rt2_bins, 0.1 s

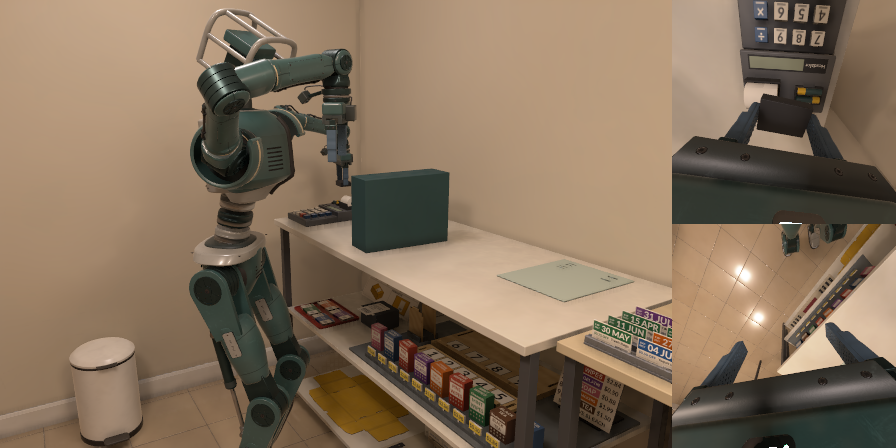R 342 -237 397, 0 0 -100, 0 100 0, 110. L 161 760 156, 2 1 -100, -51 86 0, 64. Base. Camera 609 -1555 562, -20 95 -24, 98 20 -2

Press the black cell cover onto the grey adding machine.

0 128 128 128 128 128 128 0 121 136 117 128 128 136 131 128 128 128
